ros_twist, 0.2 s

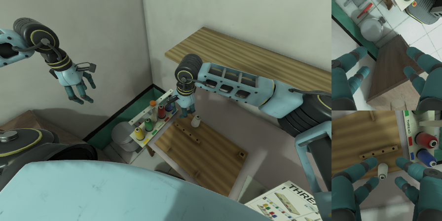R 409 46 280, 1 0 -100, 61 79 0, 26, tips 19 -22 131, 19 21 131, -19 21 131, -19 -21 131. L 323 427 353, 0 -1 -100, -88 -47 1, 60, tips 19 38 131, 19 -38 131, -19 -38 131, -19 38 131. Base. Head 18 58. Camera 119 24 730, 50 16 -85, 31 -95 0

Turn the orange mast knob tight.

right_twist: {linear: {x: 0.000, y: 0.000, z: 0.000}, angular: {x: 0.00, y: 0.00, z: 0.00}}
right_gripper: {position: 0.026}
right_thumb: {thumb_x: 0.000, thumb_y: 0.000, thumb_z: 0.000}
right_index: {index_x: 0.000, index_y: 0.000, index_z: 0.000}
right_middle: {middle_x: 0.000, middle_y: 0.000, middle_z: 0.000}
right_ring: {ring_x: 0.000, ring_y: 0.000, ring_z: 0.000}
left_twist: {linear: {x: 0.001, y: 0.002, z: -0.001}, angular: {x: 0.00, y: 0.00, z: 0.00}}
left_gripper: {position: 0.060}
left_thumb: {thumb_x: 0.000, thumb_y: 0.000, thumb_z: 0.000}
left_index: {index_x: 0.000, index_y: 0.000, index_z: 0.000}
left_middle: {middle_x: 0.000, middle_y: 0.000, middle_z: 0.000}
left_ring: {ring_x: 0.000, ring_y: 0.000, ring_z: 0.000}
cmd_vel: {linear: {x: 0.028, y: 0.121}, angular: {z: 0.52}}
head: {pan: 0.00, tilt: 0.00}
